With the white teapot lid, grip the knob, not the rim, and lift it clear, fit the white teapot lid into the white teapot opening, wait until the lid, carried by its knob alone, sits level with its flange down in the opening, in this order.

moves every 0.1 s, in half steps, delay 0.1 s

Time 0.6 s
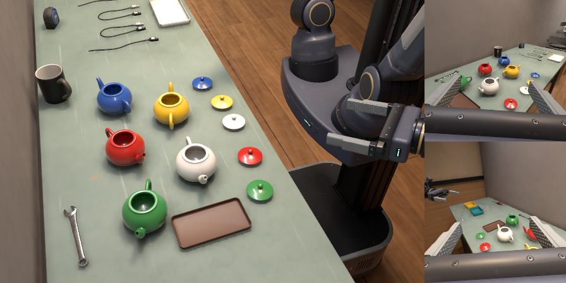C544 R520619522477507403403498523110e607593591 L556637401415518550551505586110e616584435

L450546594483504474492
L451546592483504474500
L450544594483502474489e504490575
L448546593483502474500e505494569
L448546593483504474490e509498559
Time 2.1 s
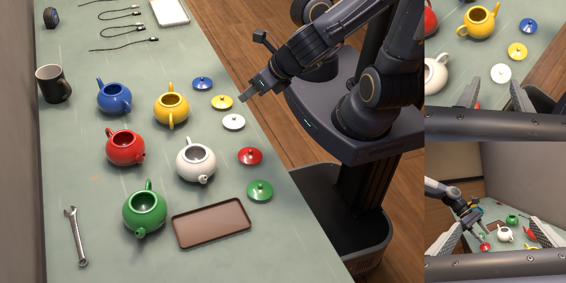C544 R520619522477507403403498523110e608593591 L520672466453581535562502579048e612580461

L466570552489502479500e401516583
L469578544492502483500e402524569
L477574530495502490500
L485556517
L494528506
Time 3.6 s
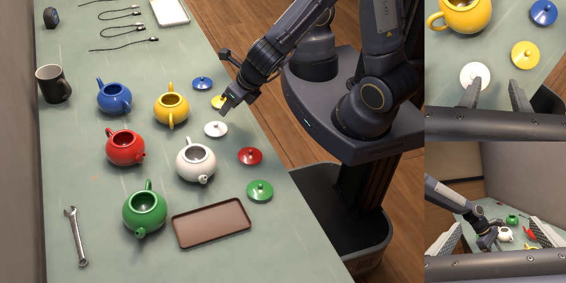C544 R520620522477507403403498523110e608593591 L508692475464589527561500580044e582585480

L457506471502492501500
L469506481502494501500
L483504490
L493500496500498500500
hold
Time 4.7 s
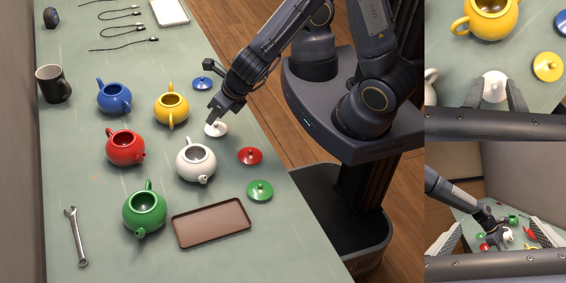C544 R520620522477507403403499523110e608593591 L499696470462589526556500583034e571590482

L501518498e484514514
L501510498e489510514
L503504499e495506509
Le498502503
hold
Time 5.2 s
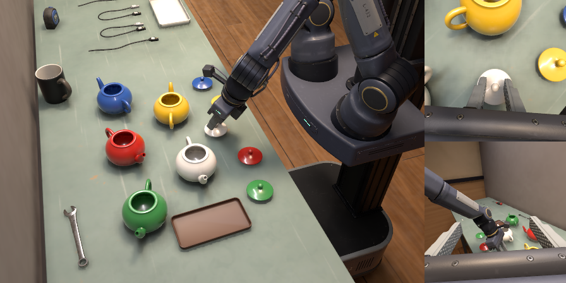C544 R520619523477507403403498523110e608593591 L499700470463589525556500583028e568593486

L502498501502502501472
hold
L501500498500500500500
L501500498
hold
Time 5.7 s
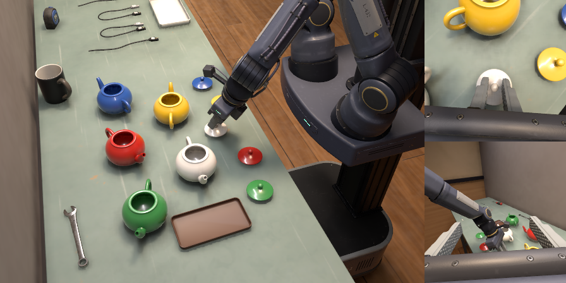C544 R520620522477507403403499523110e607593591 L499701470463589526556500583014e568593486

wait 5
L504498498
hold
hold
hold
L503478499
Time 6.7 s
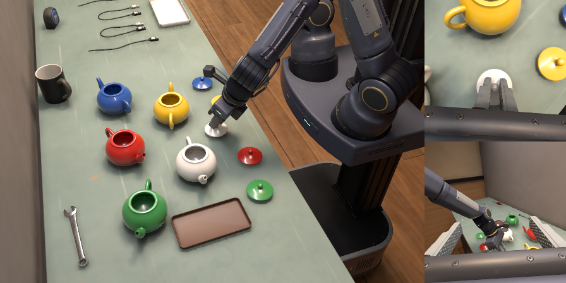C544 R520620522477507403403499523110e607593591 L499701470463589525556500583013e568593486

L503452499499498502500
L500426496499492502500
R503498499 L501412487500484500500
L501416461500476500500
L501434433500474500500
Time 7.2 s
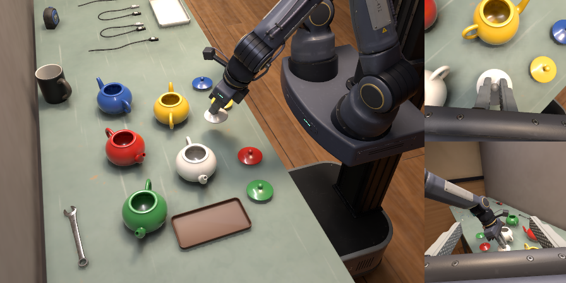C544 R520619523477507403403499523110e607593591 L500685468461589522550500587013e577590489

L498460410502474501500
L499484401502476501500
L500496411500480500500
L501500433498484499500
L501500463
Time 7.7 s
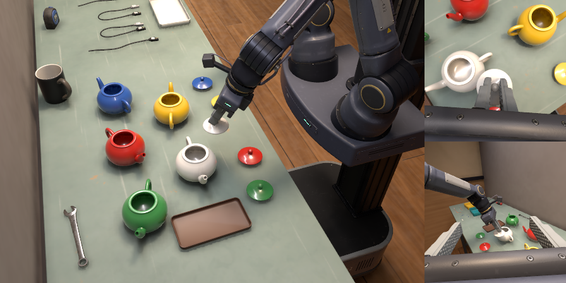C544 R520619522477507403403499523110e607593591 L499678446457589514531500595013e577588484

L501500487500496500500
hold
hold
hold
hold
L483498482
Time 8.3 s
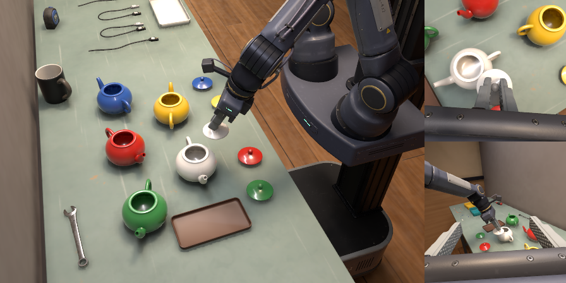C544 R520619522477507403403499523110e607593591 L499678444457589513528500596013e575589483

L463500464
L450504451
L451508454
L464512467
L476514478
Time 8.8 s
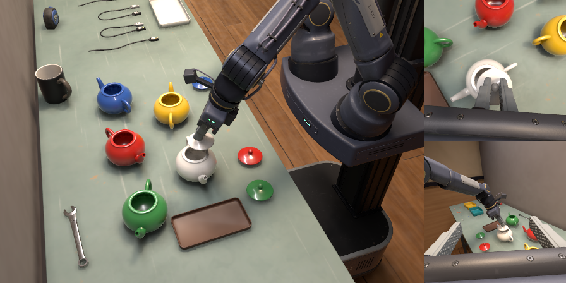C544 R520619522477507403403499523110e607593591 L488680434457589513528500596013e563594477

L488516488
L497518493
L501516498e488510504
L503514499e486514515
L502512501e484516518
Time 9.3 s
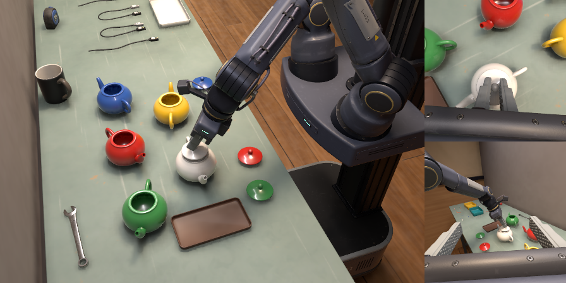C544 R520619522477507403403499523110e607593591 L486684432457589513528500596013e558597477

L503510499e486514515
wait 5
L502500501500500500517
hold
hold
hold
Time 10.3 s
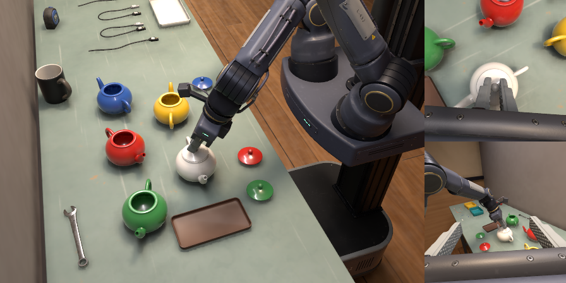C544 R520619522477507403403499523110e607593591 L486686432457589513528500596013e557599479

hold
hold
L504486498500500500508
L508464498
L516440496498500499511
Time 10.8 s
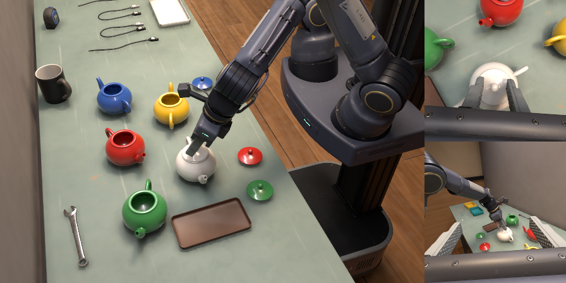C544 R520619522477507403403499523110e607593591 L486685432457589513528500596038e557598479

L529422492
L542418488499500497511
L554420484
L559432484499500497510
L554446484
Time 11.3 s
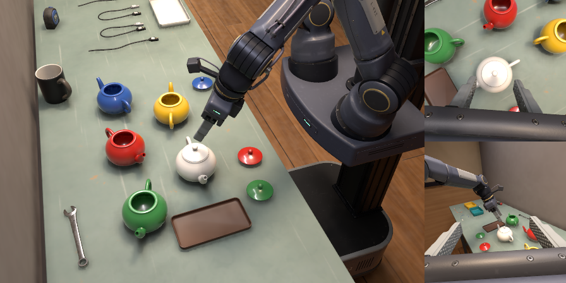C544 R520619522477507403403499523110e607593591 L494667430458590512528500596060e567592480

L537466490
L519486495
hold
L503500499
hold
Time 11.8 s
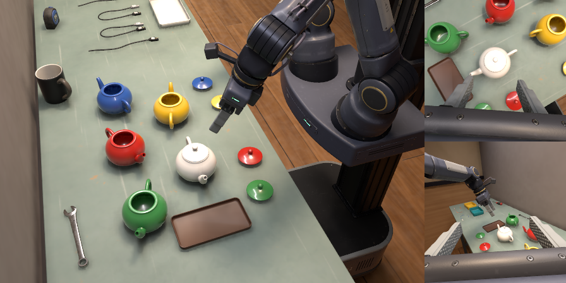C544 R520619522477507403403499523110e607593591 L502659428459590512528500596070e574588480

hold
hold
hold
hold
hold
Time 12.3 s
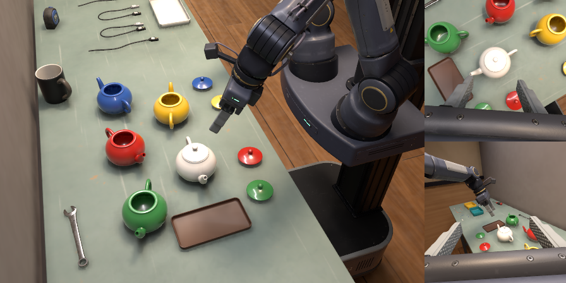C544 R520619522477507403403499523110e607593591 L502659428459590512528500596070e574588480

hold
hold
hold
hold
hold
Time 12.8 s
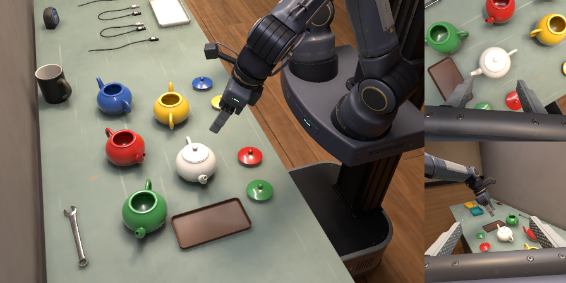C544 R520619522477507403403499523110e607593591 L502659428459590512528500596070e574588480

hold
hold
hold
hold
hold
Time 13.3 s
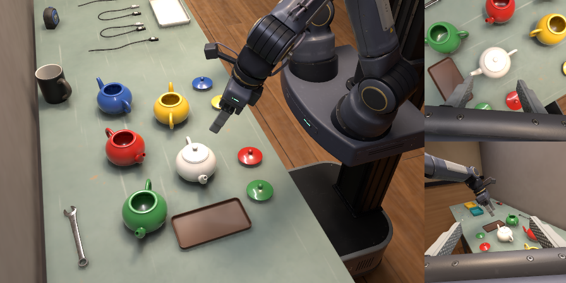C544 R520619522477507403403499523110e607593591 L502659428459590512528500596070e574588480

done
